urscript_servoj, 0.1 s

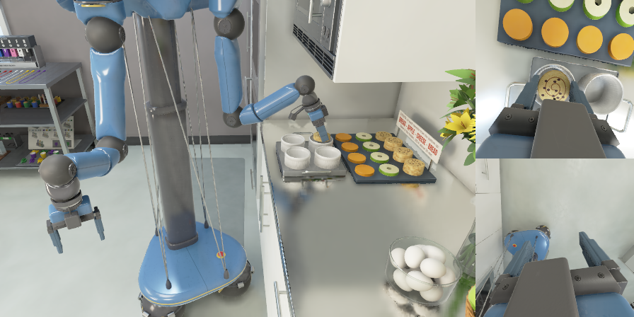R joints 29 15 102 1 -117 -29, 474 -426 45, 0 0 -100, 0 -100 0, 94. L joints 46 -3 130 -6 -103 14, 342 509 88, 18 36 -91, 89 -46 0, 61. Torso joints 750. Base. Camera 1266 -356 680, -77 40 -50, 46 89 -1
servoj([0.5107, 0.2681, 1.7811, 0.0092, -2.0345, -0.5065]) # right
rq_move(0) # right
servoj([0.8086, -0.0587, 2.2642, -0.1108, -1.7921, 0.2435]) # left
rq_move(89) # left
set_torso([0.750])
set_base([0.000, 0.000, 0.0000])

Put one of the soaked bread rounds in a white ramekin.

rq_move(42) # left
set_base([0.000, 0.000, 0.0001])
